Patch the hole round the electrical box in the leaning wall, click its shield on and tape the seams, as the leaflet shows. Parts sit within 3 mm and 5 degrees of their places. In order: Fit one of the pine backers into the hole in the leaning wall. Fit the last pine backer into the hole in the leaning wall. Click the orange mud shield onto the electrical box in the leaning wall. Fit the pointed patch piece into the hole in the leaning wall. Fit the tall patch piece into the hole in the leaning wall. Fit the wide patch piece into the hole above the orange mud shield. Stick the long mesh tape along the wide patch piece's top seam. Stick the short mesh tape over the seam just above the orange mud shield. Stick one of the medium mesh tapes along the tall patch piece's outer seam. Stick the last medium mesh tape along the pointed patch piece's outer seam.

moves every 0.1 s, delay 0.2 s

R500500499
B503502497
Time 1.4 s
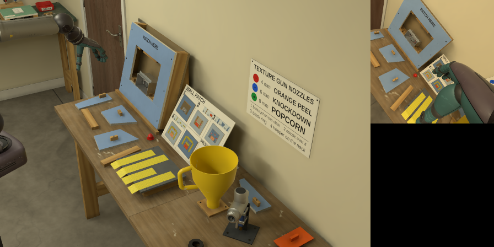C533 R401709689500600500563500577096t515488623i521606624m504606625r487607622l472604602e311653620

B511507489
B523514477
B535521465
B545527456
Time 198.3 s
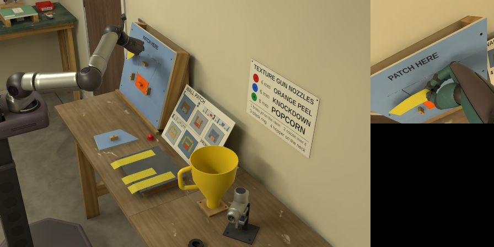C533 R443740802490559580597525494000t514540624i524549625m507553624r490543556l478542551e403721676

R529516487510508504500t502511496e502526491
R522518480515510507500
R517518476518511508500
R513517475518511509500
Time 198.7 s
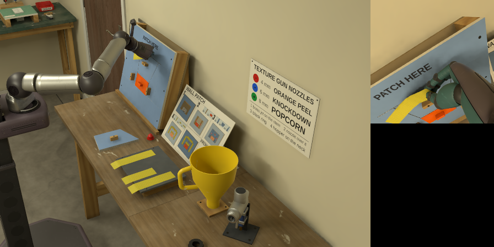C533 R454745799495549587594530488000t514540624i524550625m507553624r490543556l478542551e403728674

R511515477517509508500
R508512482513507507500
R505509488510505505500
R502505493
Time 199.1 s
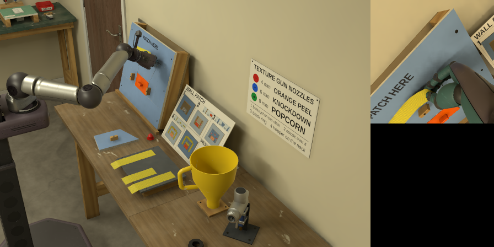C533 R458750792501533594590541485000t514540624i524550625m507553624r490543556l478542551e401739666

hold
hold
hold
R499499500
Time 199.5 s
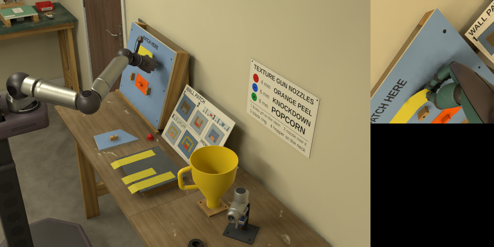C533 R459751791502530595589543485000t514540624i524550625m507553624r490543556l478542551e400742664

R499498500501501501500
R499498500501501502500
R499498500501501503500
hold
R499498500501500502500t503511496m499494497
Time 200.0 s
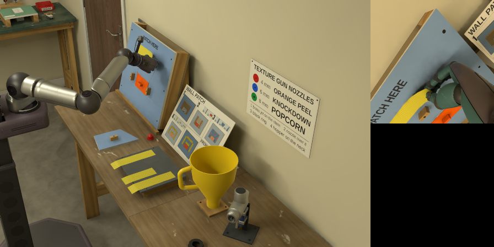C533 R459750791502529596588545484000t514540624i524550625m507553624r490543556l478542551e401742665

hold
hold
hold
R499500500500500499500
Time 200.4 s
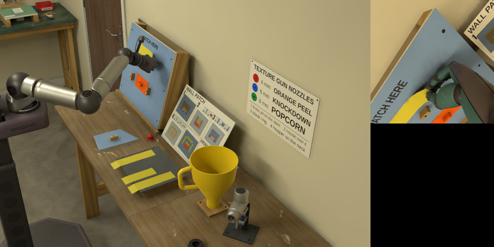C533 R459750791502528596587547485000t515540624i524550625m507553624r490543556l478542551e401742665

R500501500
R501501500500500498500e501507503
R502501500501500498500e500506500
R501501500501500497500e500509501
R500501500502500497500e499506498
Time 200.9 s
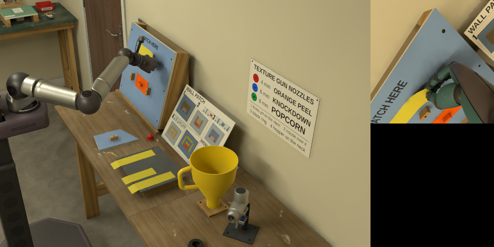C533 R459750791502528596588546485000t515540624i524550625m507553624r490543556l478542551e401743665

R499500500502500497500e499507499
R499501500502500497500e499506499
R499501500502500497500
R499501500502500496500
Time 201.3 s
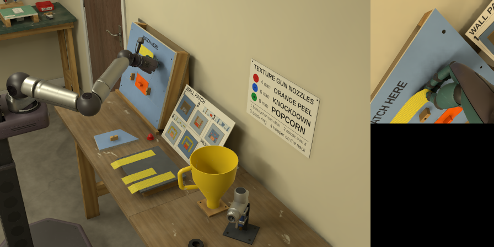C533 R460751792503526597589543486000t515540624i524550625m507553624r490543556l478542551e400745664

R499501499502500496500
R498500499502500496500
R498501499502500497500
R497501500502500497500
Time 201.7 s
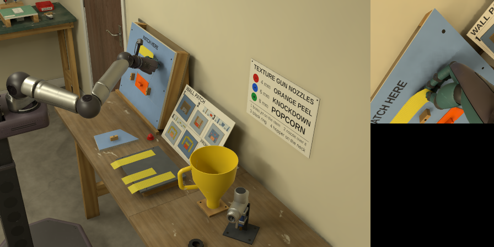C533 R460751792504524597591539487000t515540624i524550625m507553624r490543556l478542551e400747664

R497501501502500497500
hold
R497500501501500498500
R497500501501500498500
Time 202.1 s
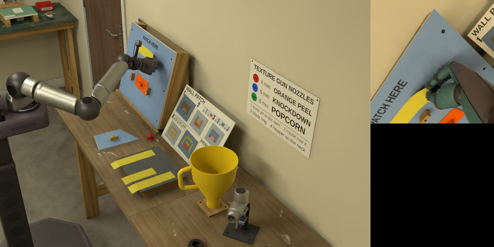C533 R460752792505521598592537487000t515540624i524550625m507552624r490543556l478542551e399749663

R497500502501500498500
R497500502501500498500
R498499502501500498500
R497498502501500498500
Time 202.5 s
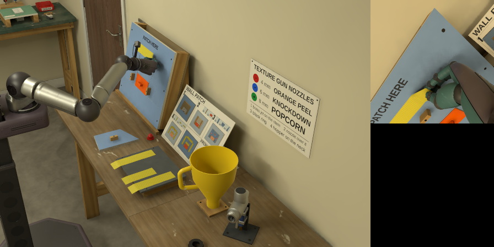C533 R459752792505521598593535487000t515540624i524550625m507552624r490543556l478542551e399751663

R498499503501500498500
R497499503501500498500
R497499504501500498500
R497499505501500498500
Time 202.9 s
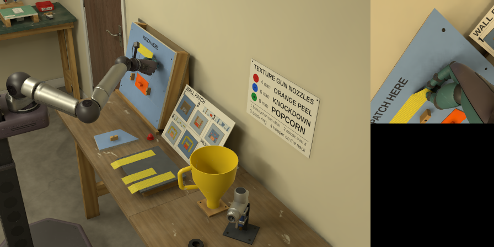C533 R459752792506520598593533488000t515540624i524550625m507552624r490543556l478542551e399752663

R497499505
R497499504
hold
hold
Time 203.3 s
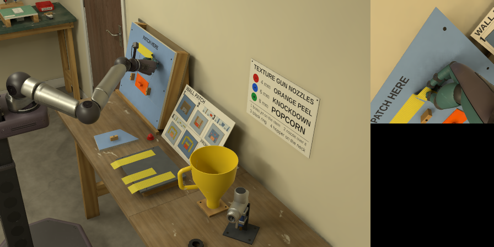C533 R458752793506518598594532488000t515540624i524550625m507553624r490543556l478542551e399753664

hold
R499499500
hold
hold
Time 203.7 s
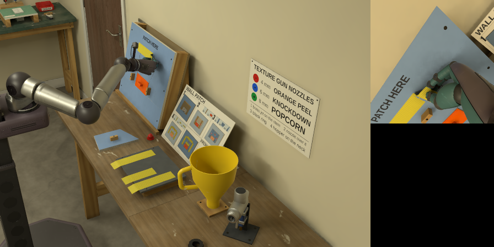C533 R458752793506518598594532488000t515540624i524550625m507553624r490543556l478542551e399753664

hold
hold
R499499500
hold
Rt504512496i498494498
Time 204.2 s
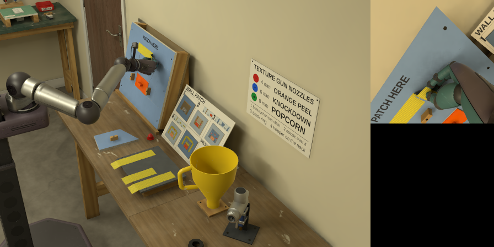C533 R458752793506518598594532488000t515540624i524550625m507553624r490543556l478542551e399753664

hold
Rt503509497i498495498m499495497
Rt501503499i499498499m500498499
Rt500499500i500501500m500501500
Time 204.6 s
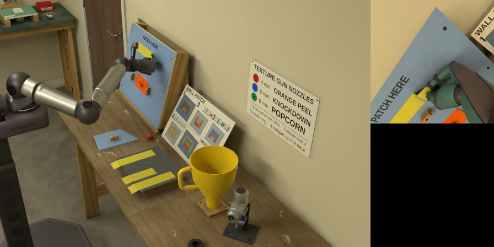C533 R458752793506518598594532488000t515540624i524550626m507553624r490543556l478542551e399753664

Rt500497500i500503500m500503500
Rt500495500i500505500m500505500
Rt500492500i500511499m500508500r500498503l501498502
Rt500495501i500509500m500509502r500497504l500499503
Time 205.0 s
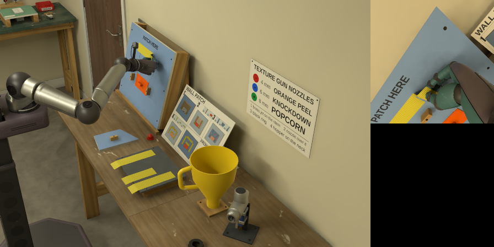C533 R458752793506518598594532488001t515538624i524552626m506555624r490543556l478542551e399753664

Ri500506500m500508502r500499505l501498505
Rr500499503l500499503
R501499496r500500502
R504499492i500499500r500500502l500500502
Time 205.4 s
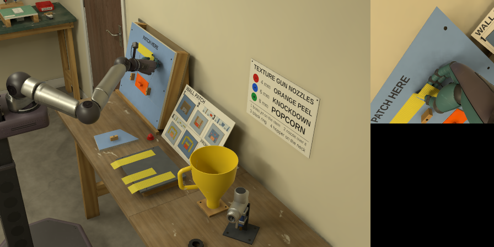C533 R458752793506518598594532488016t514532625i524562625m507564625r490541560l479540555e399753664

R508499486m499501501r500500502
R509499483r500500502
R510499482i499498500m500497500r500500502l500500502
R509499481m500496499r500500502
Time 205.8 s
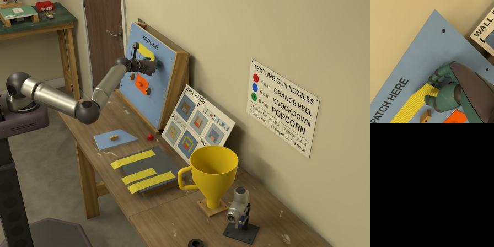C533 R460752791506519598594532489017t515532625i524562626m506566626r490541563l478540557e398752662

R508499483r500500502
Ri500499499
Ri500500499l501499501
hold
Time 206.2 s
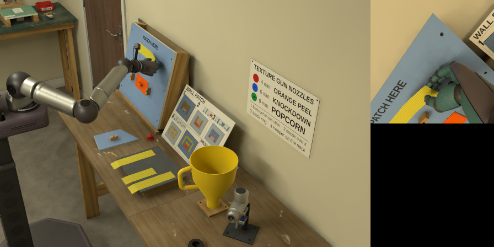C533 R462752788505519598594532489014t515532625i523560626m506562625r490541565l478540559e398751660

Ri500501500
hold
hold
hold
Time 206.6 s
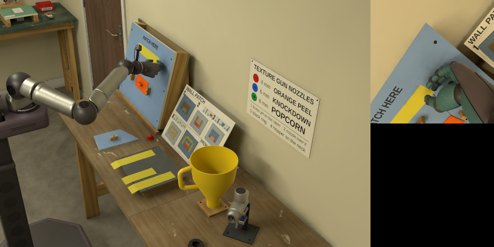C533 R463752786506518598594532488014t515532625i523560625m506562625r490541566l479539560e397750659

R498499501
R498499502
hold
hold
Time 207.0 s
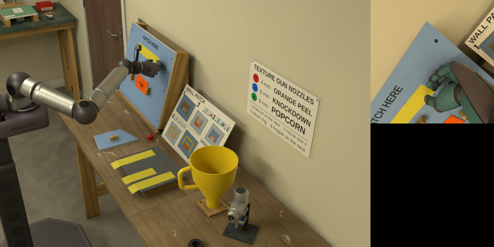C533 R462752787506518598594532488014t515532625i523561625m506562625r490541566l479539560e397751659

hold
hold
R490500509501500495500e500519506
R483500519503500490500
R481501527503500489500
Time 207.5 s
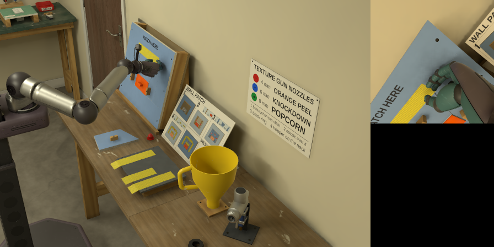C533 R462752787507518598594531488014t515532625i523561625m506562625r490541566l479539560e397751660

R485500529
R490501527501500496500
R490501527
R486501531e508511530
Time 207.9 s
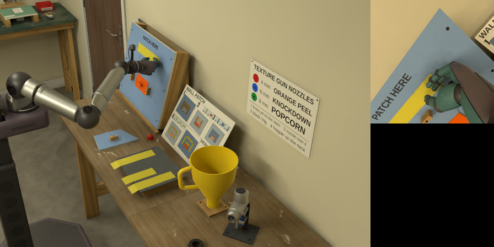C533 R457752796508515599597522489014t515532625i523561625m506562625r490541566l479539560e399760666

R481500537e508512534
R477500543m501502501
R475500545
R474500546
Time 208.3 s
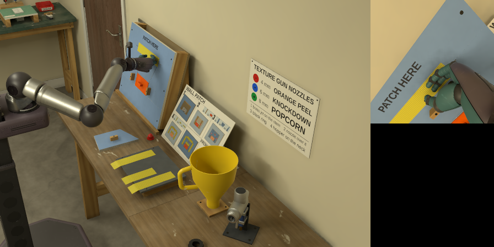C533 R451752809508515599597521489012t515532625i523561625m506559624r490541566l479539560e401763676

R474500546m500504502e506507543
R474500546m500505502
R474500546m500506502
R474500545
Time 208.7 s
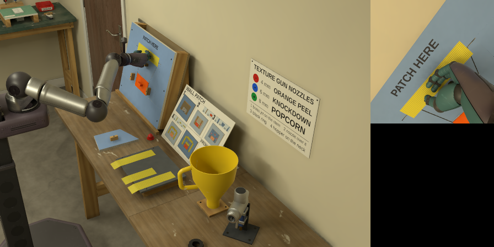C533 R443752823508515599597521489012t515532625i523561625m506559625r490541566l479539560e403765689

R474500545m500506502e501500545
R474500544m500507502e499501544
R475499540e498500540
R477498529m501507502e498499529
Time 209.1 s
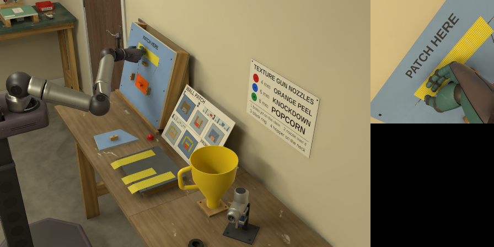C533 R435752837508515599597521489013t515532625i523561625m506560625r490541566l479539560e404765703

R481497516e498500518
R487497506e499500508
hold
Rm499497499
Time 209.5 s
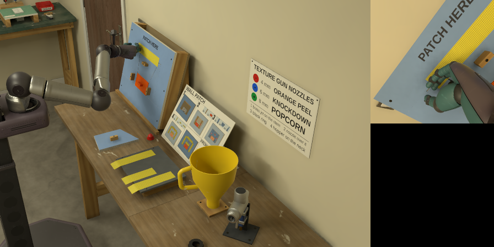C533 R430752843508515599597521489016t515532625i523561625m507566627r490541566l479539560e404765711

Rm499496499
Rm499496499
hold
hold
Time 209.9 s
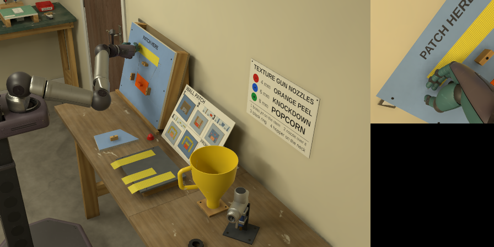C533 R429752843508515599597521489014t515532625i523561625m506562626r490541566l479539560e404765711

hold
R500499497
R501499496
hold
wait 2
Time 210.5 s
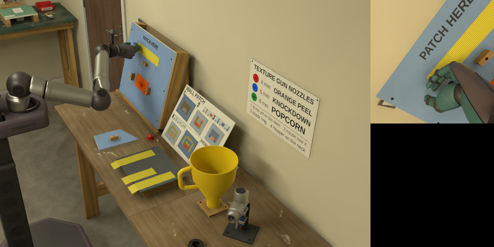C533 R429752843508515599597521489014t515532625i523561625m506562626r490541566l479539560e404765710

R489500490
R480502480501498502500t500496500i500505500m500503500
R473509464501495504500e497517464
R475518451502491507500e494520446
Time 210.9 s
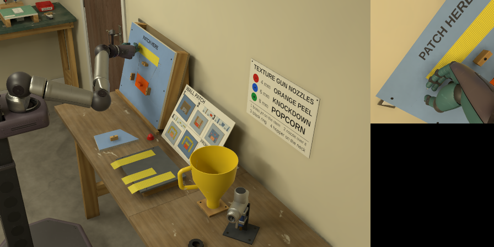C533 R426752840507515599597522490017t515531625i523563625m506563626r490541566l479539560e404765708

R485530440502487509500e493509424
R495539434502485511500e492489408
R507544429502484512500e487477402
R513545425502485512500
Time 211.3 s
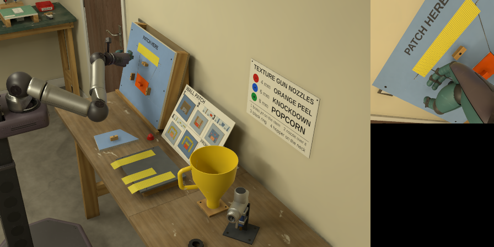C533 R420762821492513599595532503022t514528625i523566625m506565626r490541566l479539560e402769687

R517543423502487511500
R519539421501489509500
R519535420500492508500
R519532419498495507500
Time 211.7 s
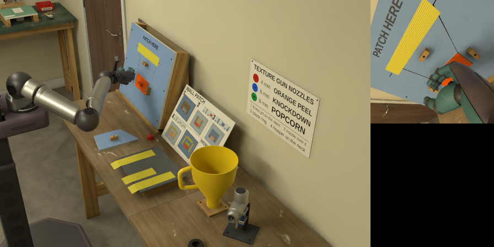C533 R424774800478509597590542516022t514528625i523566625m506565626r490541566l479539560e395759658

R517529418495498509500
R515526418492502512500
R512523418488506516500
R510522418485510519500
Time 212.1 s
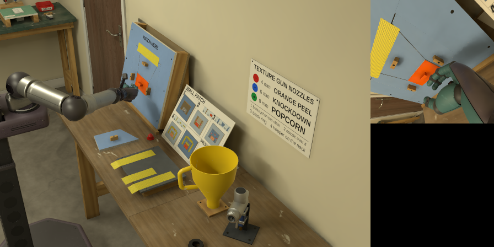C533 R430785771474511596583553516022t514528625i523566625m506565626r490541566l479539560e388730646

R508520417483513520500
R507518417483516520500
R506517416484518519500
R504516416485520518500
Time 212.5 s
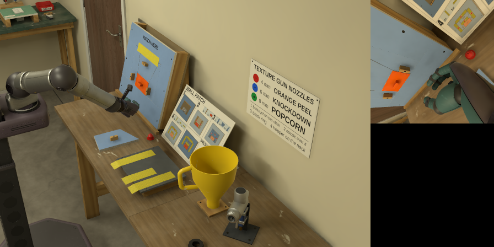C533 R433792747483522596572569497022t514528625i523566625m506565626r490541566l479539560e381699651

R502516415487522517500
R500516416489524517500
R498516415491525516500
R497515415492527515500
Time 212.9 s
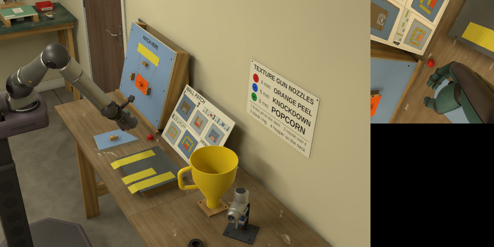C533 R436798719501534594553579471022t514528625i523566625m506565626r490541566l479539560e375685659

R496515415494529514500
R495514416496531513500
R493515417499532512500
R491515418502533511500
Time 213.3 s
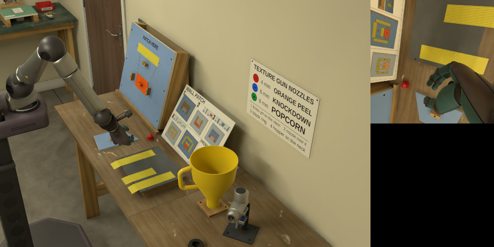C533 R436803691524543587527584452022t514528625i523566625m506565626r490541566l479539560e372681661

R489516420504534510500
R488516423507535509500
R487516428509536508500
R485517434511535507500
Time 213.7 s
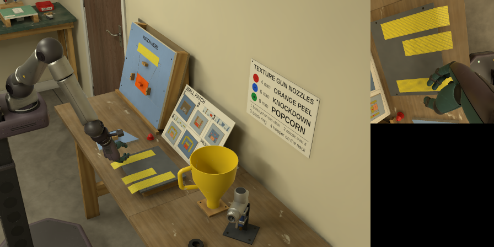C533 R434809661553543573494588452022t514528625i523566625m506565626r490541566l479539560e371683656

R484519443513534506500
R482520451514531504500
R482520461513526502500
R483520470511520501500
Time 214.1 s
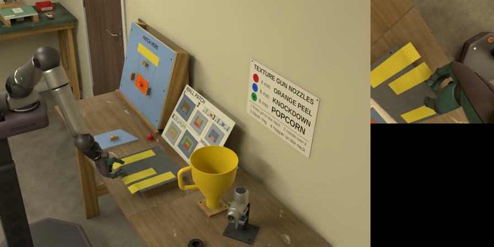C533 R429815642574538555474592472022t514528625i523566625m506565626r490541566l479539560e369688648

R486516482507512500500
R490512490504507500500
R494506496
R497503499
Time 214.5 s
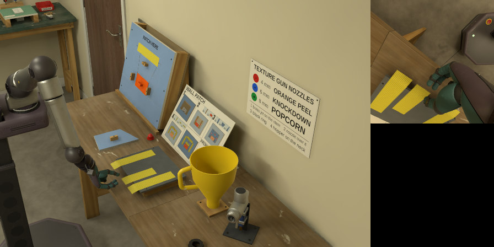C533 R425820635582534547470594484022t514528625i523566625m506565626r490541566l479539560e367694641

hold
hold
hold
hold
hold
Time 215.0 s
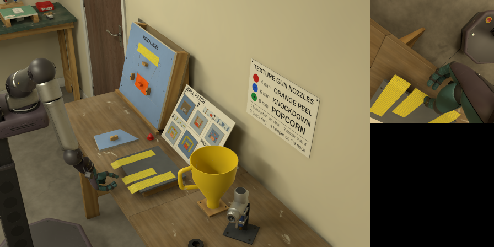C533 R425821635582534546470594484022t514528625i523566625m506565626r490541566l479539560e366694640

R499499502
R499499503
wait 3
R505503504
R512506507
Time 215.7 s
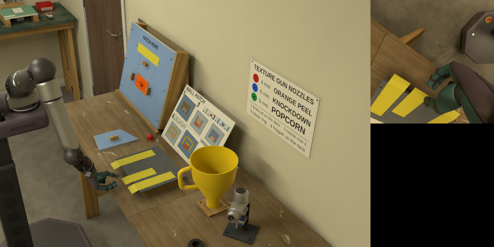C533 R425820635582534546470594484022t514528625i523566625m506565626r490541566l479539560e366694641

R519510511
R522510512499499500500
R520510512
R517508510
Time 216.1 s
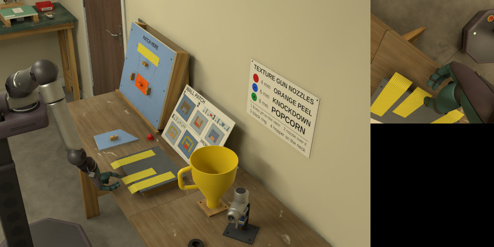C533 R430823638582534546470594484022t514528625i523566625m506565626r490541566l479539560e369697641

R512505508
R507503505
R503501503
hold
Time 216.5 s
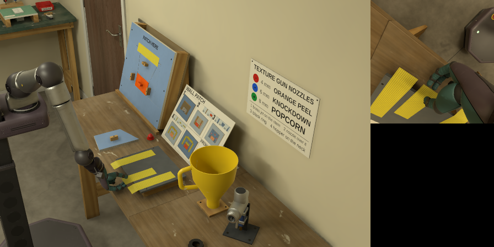C533 R435826641581535547470594483022t514528625i523566625m506565626r490541566l479539560e373699642

hold
Rt501507500i500495500m500494500
hold
Rt500507500m500494500
Rt500506500i500495500m500494500
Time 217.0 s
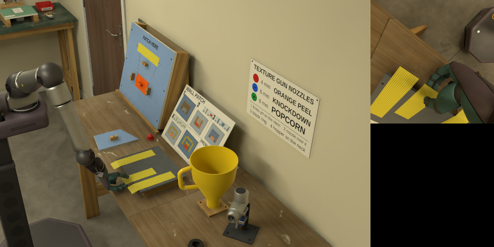C533 R436826641581535547470594483014t515533625i523562625m506561626r490541566l479539560e373700642

Rt500505500i500495500m500494500
Rt500505500i500495500m500494500
Rt500506500i500495500m500495500
Rt500502499i500495500m500496499
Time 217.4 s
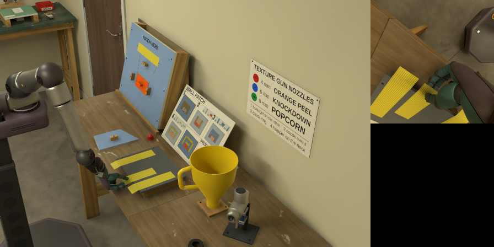C533 R435826641581535547470594483002t515538625i523557625m506554626r490541566l479539560e373700642

Ri500495500
Rt500506498i500499499l500500499
Rt501512496i499498498m500496497r500500497l500500498
Rt501514496m500495498l501500497
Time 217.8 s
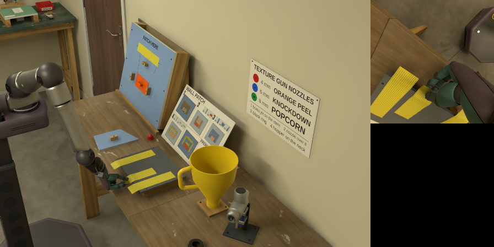C533 R436826641581535547470594483000t515539625i524552626m506552626r490541566l479539560e373700642

R499498501t501512496i499497499m500494497r500500497
R501492502r500500497l501501497
R504483504r500500497
R509472507l500500498
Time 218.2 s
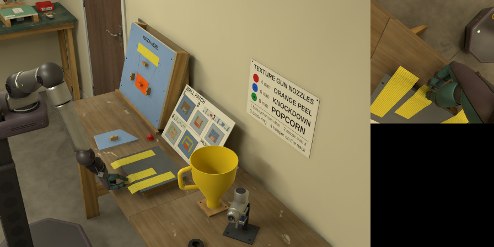C533 R436825641581535547470594483000t515541625i523553625m507552626r490540563l479539557e373699642

R514464509r500500497l500500498
R520457513
R525452516r500501497l500501498
R530448518
